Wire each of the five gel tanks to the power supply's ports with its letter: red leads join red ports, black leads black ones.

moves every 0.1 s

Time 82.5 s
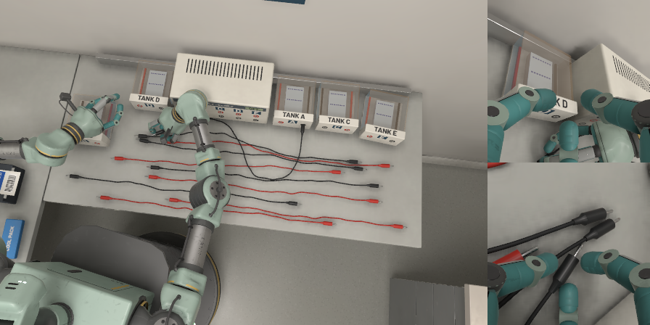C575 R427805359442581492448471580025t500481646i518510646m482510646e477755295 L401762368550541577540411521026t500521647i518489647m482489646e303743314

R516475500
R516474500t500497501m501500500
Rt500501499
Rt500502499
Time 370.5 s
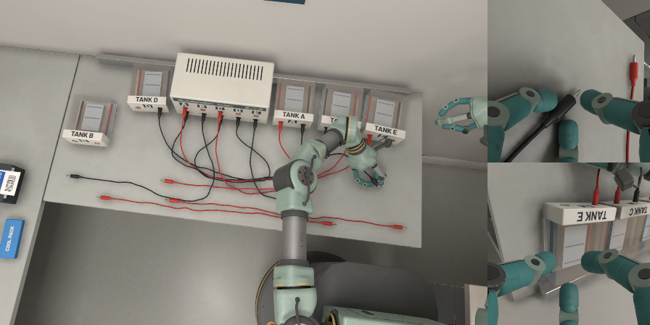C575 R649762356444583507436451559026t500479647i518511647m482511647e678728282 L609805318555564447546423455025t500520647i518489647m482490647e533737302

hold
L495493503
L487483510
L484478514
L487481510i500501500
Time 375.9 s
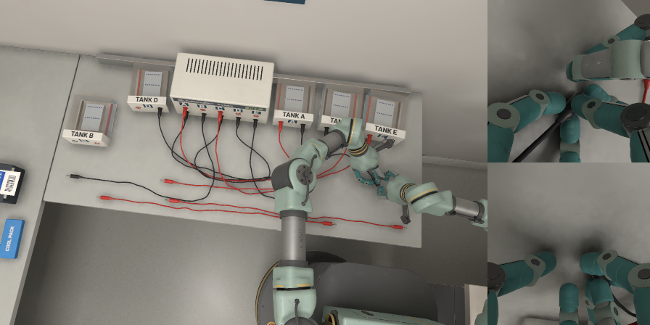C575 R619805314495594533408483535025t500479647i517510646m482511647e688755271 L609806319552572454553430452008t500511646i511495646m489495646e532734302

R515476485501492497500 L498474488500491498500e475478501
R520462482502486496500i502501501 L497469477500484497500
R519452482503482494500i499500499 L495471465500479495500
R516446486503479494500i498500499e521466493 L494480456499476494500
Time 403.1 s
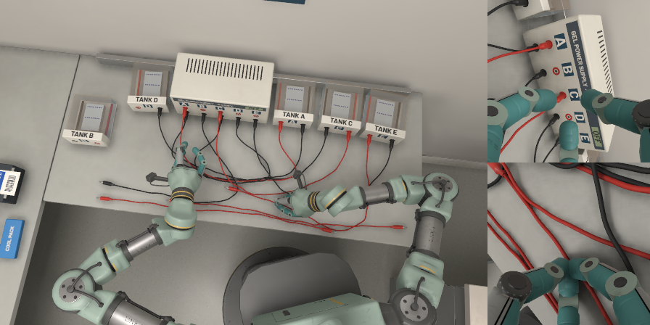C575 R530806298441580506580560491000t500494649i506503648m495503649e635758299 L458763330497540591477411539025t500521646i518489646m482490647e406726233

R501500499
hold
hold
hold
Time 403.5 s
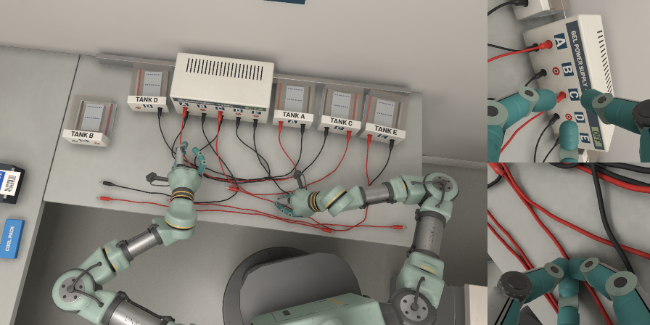C575 R530806298441580506580559491000t500494649i506503648m495503649e635758299 L458763330497540591477411539025t500521646i518489646m482490647e406726233

hold
hold
hold
hold
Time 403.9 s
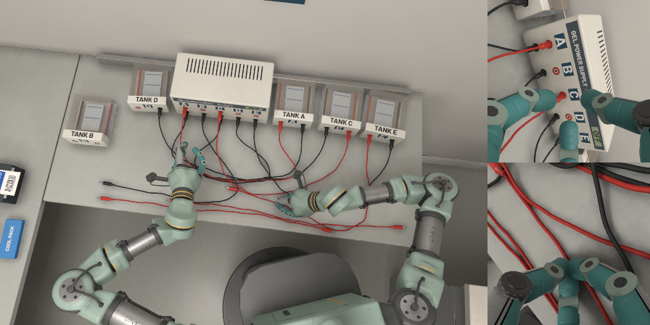C575 R530806298441580506580559491000t500494649i506503648m495503649e635758299 L459763330497540591477411539025t500521646i518489646m482490647e406726233

hold
hold
hold
hold
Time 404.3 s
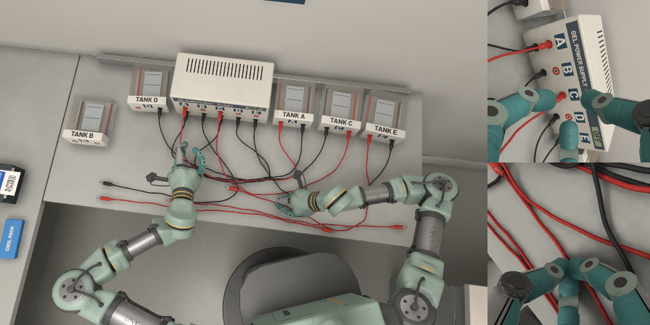C575 R530806298441580506580559491000t500494649i506503648m495503649e635758299 L458763330497540591477411539025t500521646i518489646m482490647e406726233

hold
hold
hold
hold
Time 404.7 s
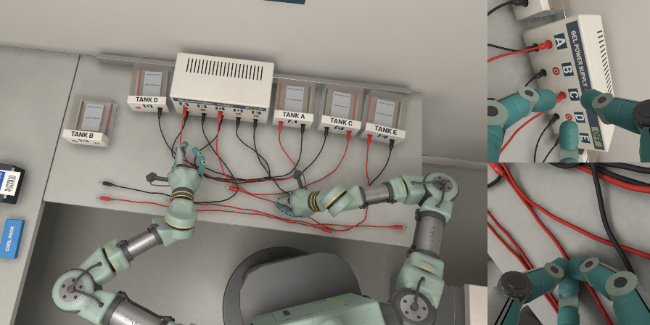C575 R530806298441580506580559491000t500494649i506503648m495503649e635758299 L458763330497540591477411539025t500521646i518489646m482490647e406726233

hold
hold
hold
hold
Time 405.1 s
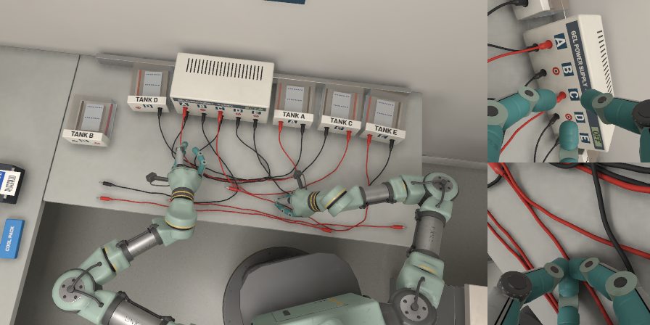C575 R530806298441580506580559491000t500494649i506503648m495503649e635758299 L458763330497540591477411539025t500521646i518489646m482490647e406726233

hold
hold
hold
hold
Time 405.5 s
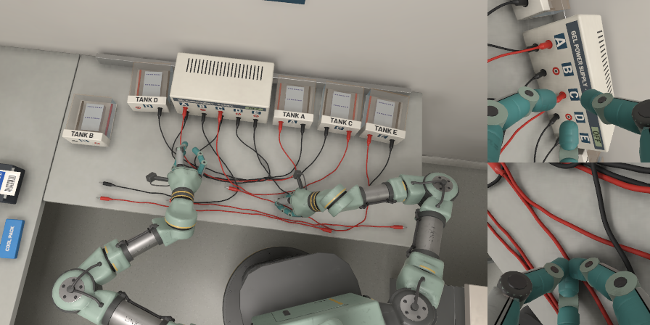C575 R530806298441580506580559491000t500494649i506503648m495503649e635758299 L458763330497540591477411539025t500521646i518489646m482490647e406726233

hold
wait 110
R501500499 L501499499499500499500
R502495499t500513492i485492490m516491489 L503502498495500495500
R503490499t500501496i497498495m504498495 L505506496489499490500
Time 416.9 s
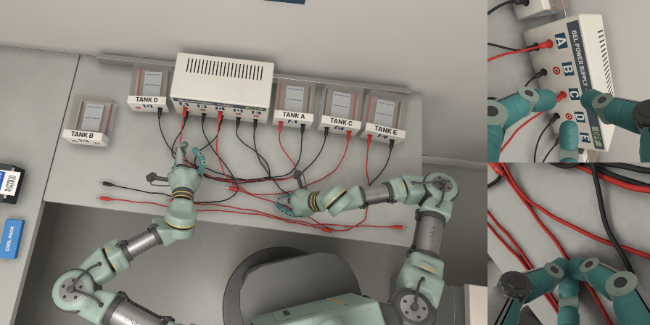C575 R531806298441580506580559491000t500494649i506503648m495503649e635758299 L459763330498541591476411540025t500521646i518489646m482490647e406725233

R501483500500501500500t500489498i509505498m491505497 L508510493484499486500
R496479501501501501500t500486499i512507499m488507498 L511512491482499484500
R490479503501502502500 L513515489481499484500
R484481505501502503500 L513516488481499483500
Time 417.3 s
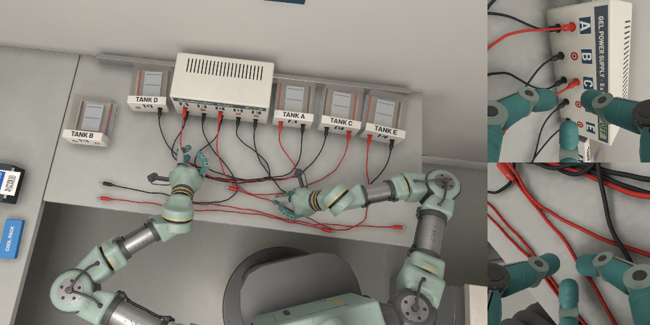C575 R530801298441580507580560490020t500481647i515509646m485509646e635755300 L461767328504556583463424553025t500521646i518489646m482490647e406722234

R480484507500502503500 L513517488481499483500
R478487508500503503500 L513517488481498483500
R476489508500503503500 L513517489481498483500
R476491507501503503500 L513518489481499483500
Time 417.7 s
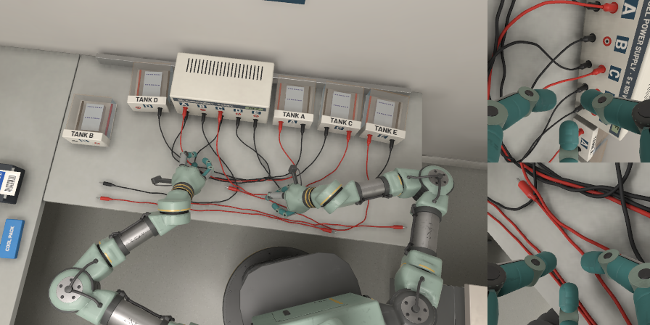C575 R524797300439578509578562488025t500479647i518510647m482510646e629754303 L465774324514569571450444565025t500521646i518489646m482490647e407720234

R475492508501502503500 L513518489481499483500
R475493508501502503500 L514518489481499483500
R475494508501502503500 L513518489481499483500
R475495508501503503500 L513518490481499483500
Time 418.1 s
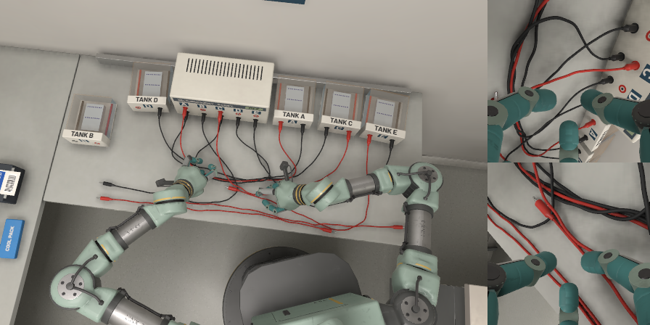C575 R516795303437576511575564487026t500479647i518511647m482510646e622755306 L469780321527578556441467574025t500521646i518489646m482490647e408719236

R475495508501503503500 L513519490481499483500
R475496508501503503500 L513519490481499483500
R475497508501503503500e478509503 L513519490481499483500
R475499507500502503500e478512501 L513520491481499483500
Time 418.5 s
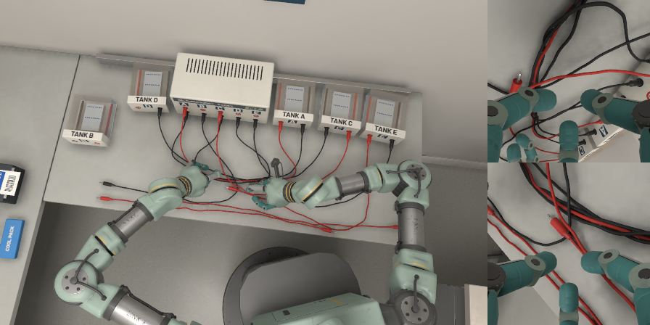C575 R508794306435575513573567485026t500479647i518511647m482510646e616756307 L473786318541582541436494577025t500521646i518489646m482490647e409721238

R477503507500502504500e480514499 L512520492481499483500
R480506506500502503500 L512521492481499483500
R485510504501502503500 L511521494482499484500
R490510502 L510520496485499486500
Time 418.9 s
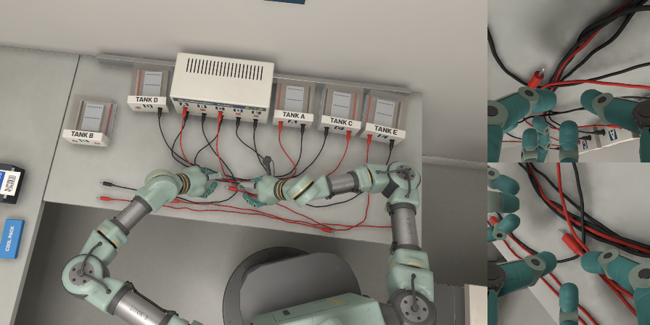C575 R501795308433572515571569484026t500479647i518511647m482510646e610760307 L477793315555580525437520575025t500521646i518489646m482490647e410727241

R495508500 L507514499489499490500
L504508499
hold
hold
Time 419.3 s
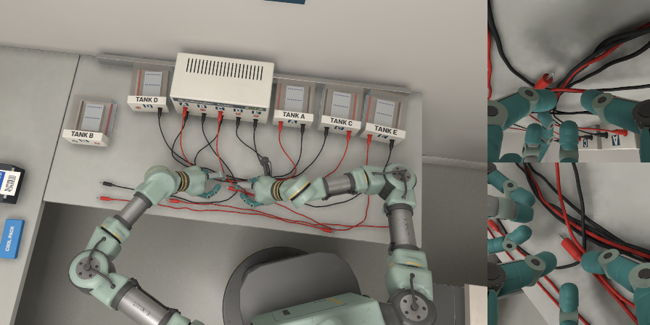C575 R499798308432572516570570484026t500479647i518511647m482510646e609762306 L479796315562577519438532572025t500521646i518489646m482490647e411732243

hold
R501499499
hold
hold
L501499499
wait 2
R497499500500501500500t500505500i495497500m504498500 L497499499
R493500501 L492498499
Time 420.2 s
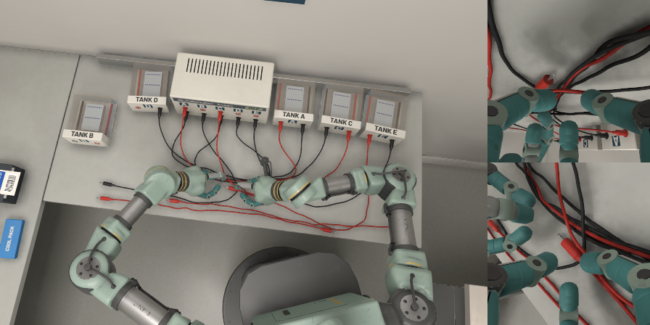C575 R499798308432572516570570484021t500482647i516509647m484510646e609762306 L478797315562576518438532572025t500521646i518489646m482490647e411732243

R488501502t500506500i495497500m504498500 L486498498e498498497
R485502503500501500500t500505500i495497500m504497500 L482497498500501501500
R483502504500502500500t500505500i495497500m504497500 L478497498
R483502504t500505500i495497500m504497500 L476497498
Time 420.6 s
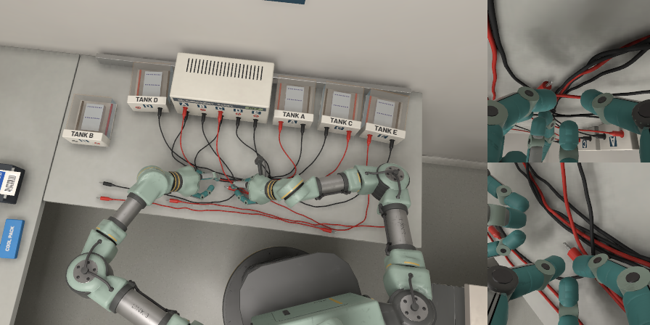C575 R494799310432572517570570483009t500488647i510506647m488506647e605763306 L473796314561577518439532572025t500521646i518489646m482490647e410731242

R484502503500502500500t500505500i495497500m504498500 L475497498501501500500
R487502503t500505500i495497500m504498500 L475497498
R491504502t500505500i495497500m505498500 L478497497500502500500
R496506501i496498499m505497500 L482497498
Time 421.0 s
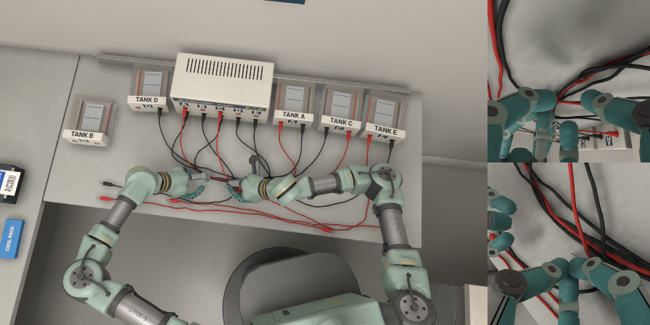C575 R490800311433572518570569482000t500493648i507504648m492505647e600763307 L465796314562577518440532573025t500521646i518489646m482490647e409732238

R499508500t500503499i496497498m503498499 L489497498
R501508499t500506497i493495496m506497497
R501506499i493496496m505497497
R500503499m505497497
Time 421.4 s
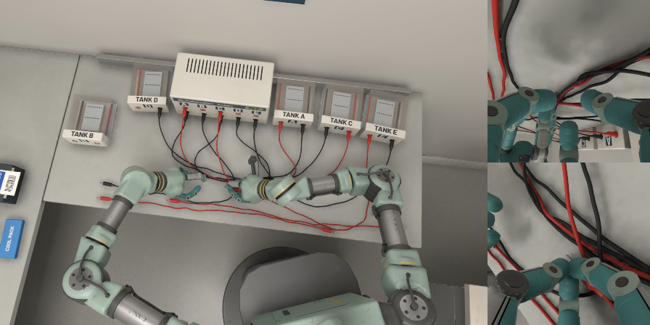C575 R490803311433572518570569482000t500493648i506504648m493504648e599765306 L463796314562577517440532573025t500521646i518489646m482490647e408732238

R497501499
R492500498i493495496
R486499497t500510495i488492492m510494493
R480499497t500514493i483489489m515491490
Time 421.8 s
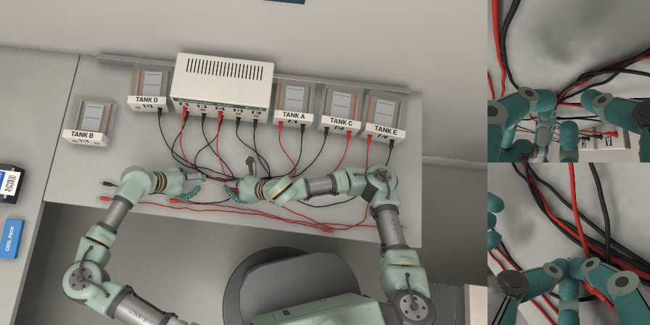C575 R487803310433572518570569482000t500494647i506504648m494504647e597766306 L463796314562577517440532573025t500521646i518489646m482490647e408732238

R476499497m515491490
R473498496t500513493i483489489e471503498
R475498496t500511494i485491490m513492492
R478497496t500508495i489494493m509495494
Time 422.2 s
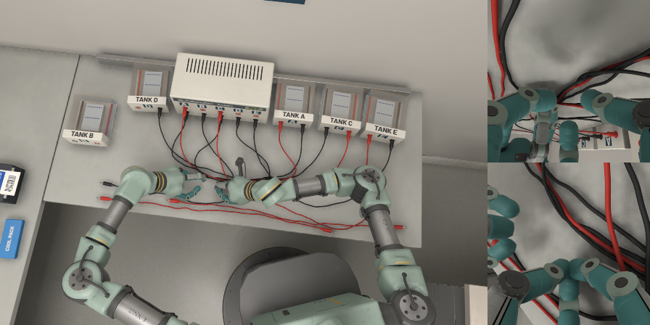C575 R479803309433572518570569482000t500494647i505504648m494504647e590766305 L463796314562577517440532573025t500521646i518489646m482490647e408732238

R485495497t500504496i493496495m506497496
R493491498t500499498i499499497m502499498
R503489497t500488499i510506499m492505500 L502499499
R512488495t500485500i513508499m488507500 L503500499
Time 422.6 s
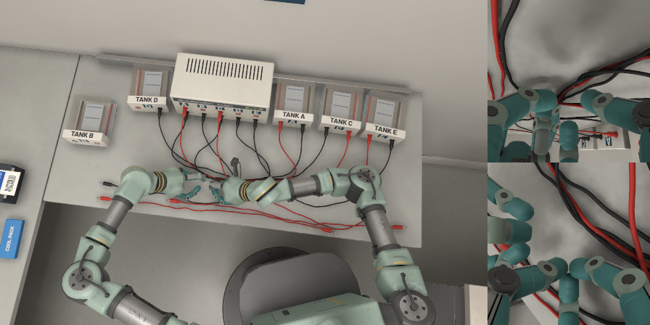C575 R477801309433572518570569482008t500487646i510506646m490506646e586765305 L463796314562577517440532573025t500521646i518489646m482490647e408732238

R519490494i511507500 L505501499
R522491494t500495500 L505502499
R521492494t500499500i502501500m498501500 L506502499
R518493494 L506502498
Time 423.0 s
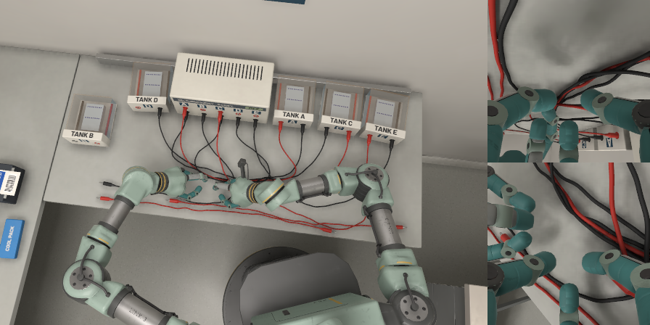C575 R482799308433572518569570482027t500479646i518512646m482511646e591764306 L464797314562577517440532573025t500521646i518489646m482490647e408732238

R513495495i500499500
Rt500501500
hold
hold
hold
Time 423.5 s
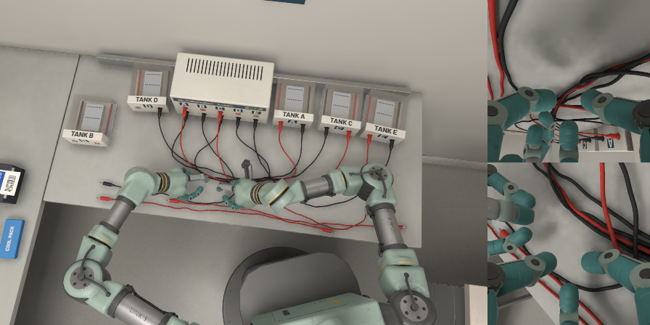C575 R485798307433572518570569482026t500479646i518511646m482511646e594763307 L465797313562577517440532573025t500521646i518489646m482490647e408733238

R511499501
R521499503
R529500505
R531500505e529503497
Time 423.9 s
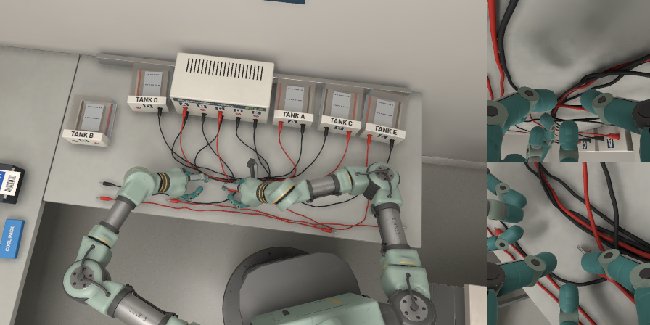C575 R489798307433572518570569482026t500479646i518511646m482511646e598763307 L465797313562577517440532573025t500521646i518489646m482490647e408733238

R523500503e522501498
Re512502498
hold
hold
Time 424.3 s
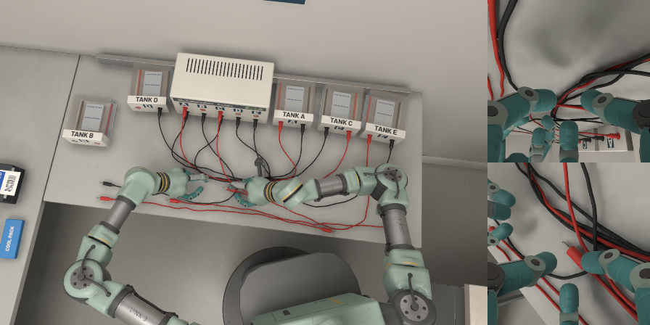C575 R495799308433572518570570482026t500479646i518511646m482511646e603763306 L465797313562577517440532573025t500521646i518489646m482490647e408733238

R502499499
hold
Rt500504500i497498500m503498500
R499500500i496498500m504497500
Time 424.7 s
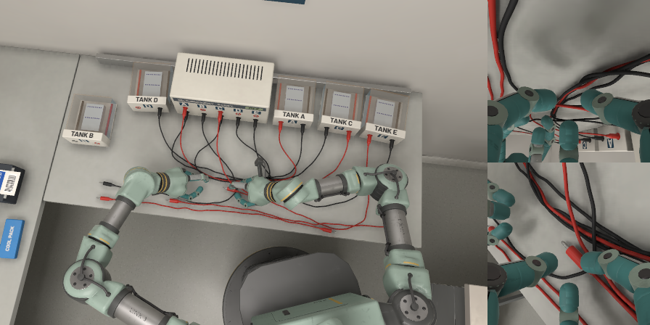C575 R495799308433572518570569482025t500480646i518510646m482511646e604764306 L465797313562577517440532573025t500521646i518489646m482490647e408733238

R497501501t500504500i496498500
R494502501t500504500i496498500m504498500
R493503501t500504500i496497500m504498500
R493503501t500504500i496497500m504498500
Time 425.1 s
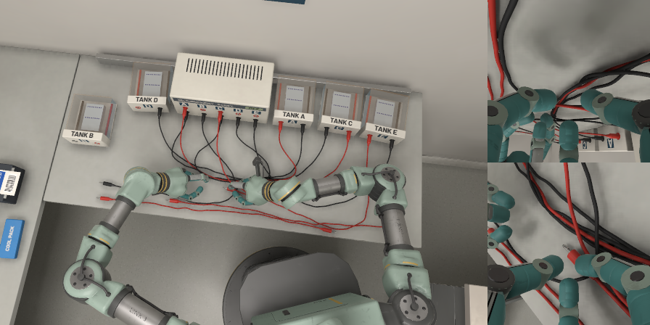C575 R493800309433572518570569482012t500487646i512507647m488507647e602764306 L465797313562577517440532573025t500521646i518489646m482490647e408733238

R494503501t500504500i496497500m504497500
R496503501t500504500i496498500m504497500
R498504500t500504500i495498500m504497500
R500505500t500504500i495498500m505498500
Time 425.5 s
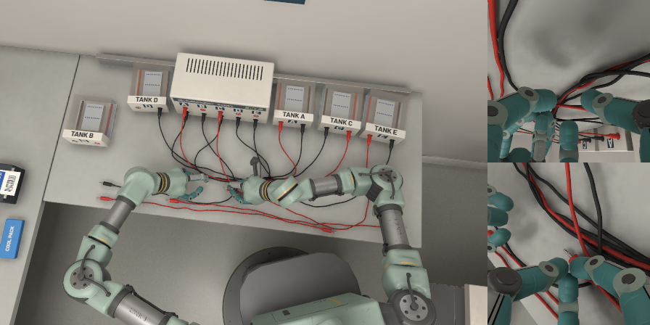C575 R491801309433572518570569482002t500491646i508505647m492504647e601765306 L465797313562577517440532573025t500521646i518489646m482490647e408733238

R500506499t500504500i495497500m505498500
R501506499t500502499i497498498m503498498
R501505499t500505498i494496496m506496496
R501503499i494496496m507496496
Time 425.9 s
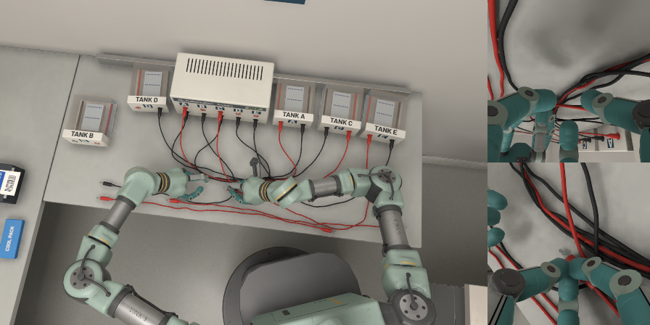C575 R491803309433572518570569482000t500493647i506504647m493504647e601766305 L465797313562577517440532573025t500521646i518489646m482490647e408733238

Rm506497497
hold
L501499500
R501500500
Ri494497497
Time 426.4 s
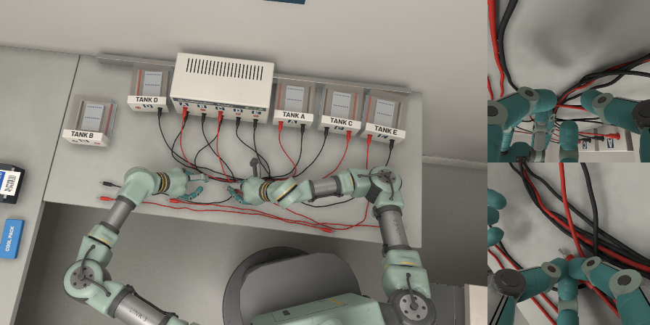C575 R491803309433572518569570482000t500492647i506503647m493503647e601766305 L465797313562577517440532573025t500521646i518489646m482490647e409733238

hold
R500500500
R498500499
R493500499
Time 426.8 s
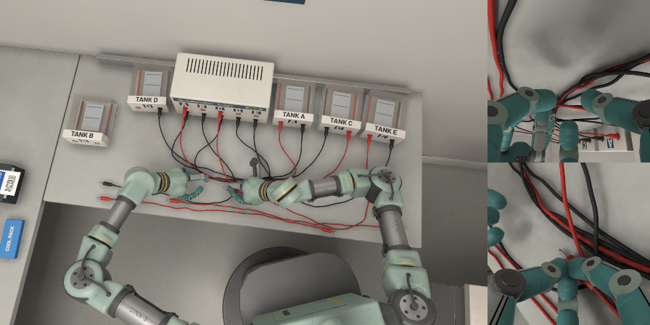C575 R491804309433572518569570482000t500492647i507503647m493503647e601766305 L465797313562577517440532573025t500521646i518489646m482490647e409733238

R489500498t500509496i489494494m511495494
R484500498t500512493i484492490m516492490
R481500497t500512493
R479500497i484492490
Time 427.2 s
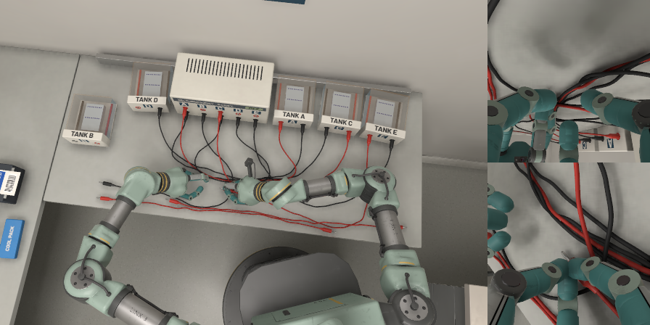C575 R487803309433572518569570482000t500493647i506503647m494503647e597766305 L465797314562577517440532573025t500521646i518489646m482490647e409733238

R478500497
R479500497t500509495i488494493m512494493
R480500497t500503498i495498497m505498497
R486500498
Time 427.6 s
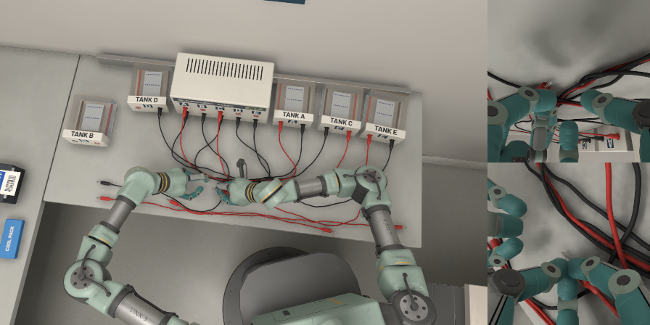C575 R480804309433572518570569482000t500492647i507503647m493503647e590766305 L465797314562577517440532573025t500521646i518489646m482490647e409733238

R491499498i495499497m505499497
R497494499t500502498i497500498m503500498
R500490498t500498499i501502499m499502499
R504487497t500488500i511508500m489508500e501496502
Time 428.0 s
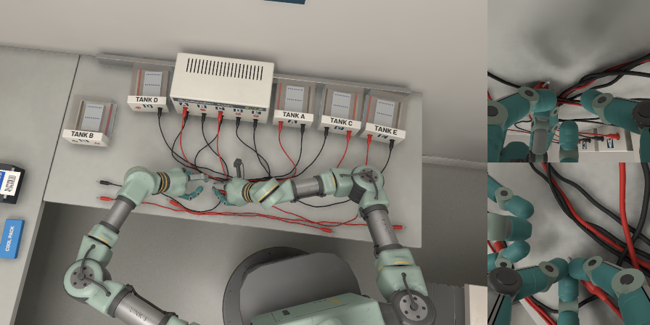C575 R479803308433572518570569482002t500490646i508504646m492504646e588766305 L465797314562577517440532573025t500521646i518489646m482490647e409733238

R509486496t500487500
R514488495500501500500m491506501
R517490495
R516492495t500499500m498501500
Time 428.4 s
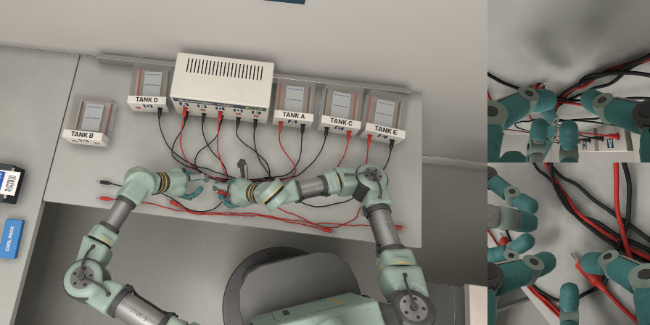C575 R482800307433572518569569481026t500479646i517511647m483511647e590765306 L465797314562577517440532573025t500521646i518489646m482490647e409733238

R514493496t500501500i501500500m500499500
R510495497m500499500
hold
hold
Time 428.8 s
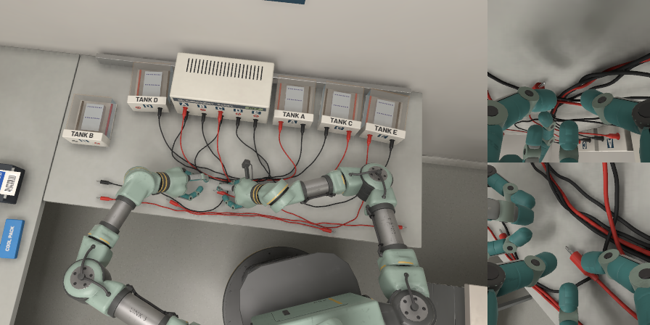C575 R485798307433572518569569481025t500480646i518511647m482510647e593764306 L465797314562577517440532573025t500521646i518489646m482490647e409733238

hold
hold
hold
hold
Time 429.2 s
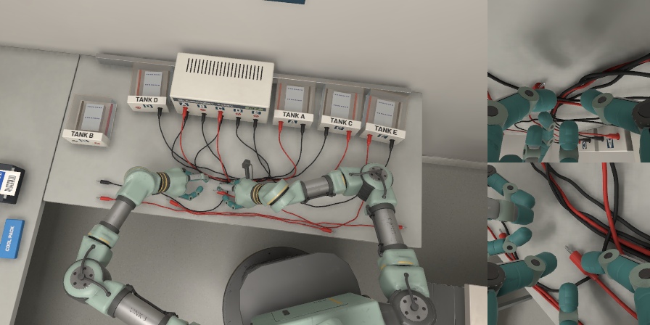C575 R485798307433572518570569481025t500480646i518511647m482510647e594764307 L465797314562577517440532573025t500521646i518489646m482490647e409733238

R503503497 L515506499
R505507496 L527513499e508505514
R504512496 L533515499501501500500
R502514497 L529512499501501500500
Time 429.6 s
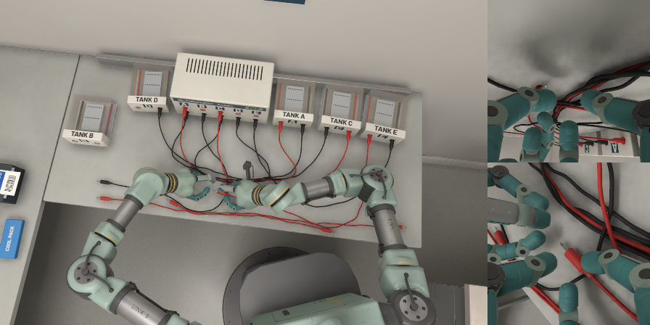C575 R486800306433572518570569481025t500480646i518511647m482510647e594765306 L470800314562577517440532573025t500521646i518489646m482490647e410734240

R498513499 L520509499
R495511500 L511508499
R494508501 L505508499
R495506501t500503501i497498500m504498500 L503506499
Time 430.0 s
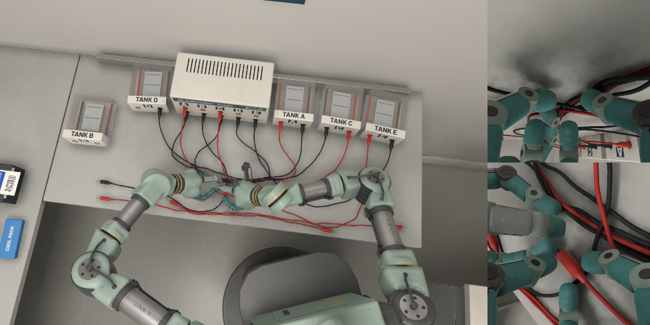C575 R485804306433572518570569481025t500480646i518511647m482510647e594768305 L474804314562577517441532574025t500521646i518490646m482490647e411735242

R497504500t500504501i496497500 L502504499
R499504500t500505500i496498500m505498500 Li500500501
R500504499t500506500i495498500m506498500
R501504499t500506500i494498500m506498500
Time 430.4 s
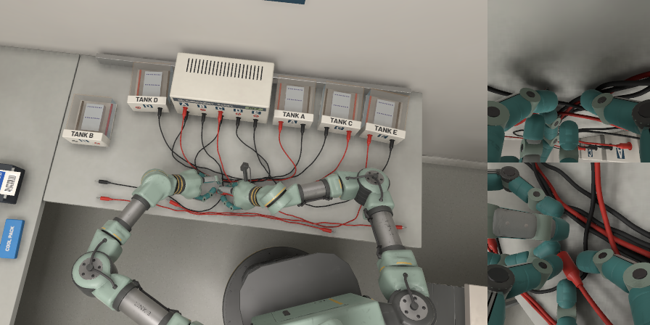C575 R484805306433572518569570481015t500486647i516506647m485506647e593768304 L475804314562577517441532574024t500520646i516490646m482490647e411736243

Rt500505500i494499500m507499500
Rt500506499i493499499m507499499 Li502500501
R501502500500501500500t500500499i492499499m507499499 Li503500501
Rt500502499i495501498m505500498
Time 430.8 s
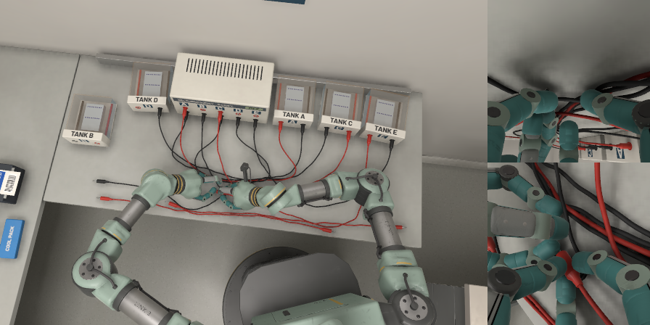C575 R484805306433572518569570481009t500489647i514504648m488504648e593769304 L475804314562576517441532574024t500520646i516490646m482490647e411736243

Rt500507497i490498495m510497495 Lt500501501
Rt500512494i484495491m516494491 Li504500501
Rt500514493i481493490m518493489
Ri482493490
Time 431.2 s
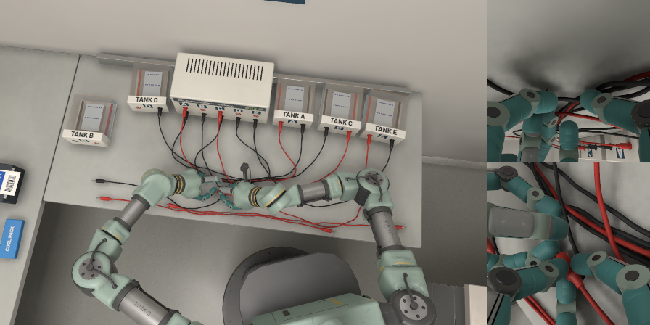C575 R484806306433572519569570481006t500491646i512504647m490503647e593769304 L475804314562576517441532574024t500520647i516490646m482490647e411736243

Rt500512494 Li505500502
hold
hold
L500500499i506500502
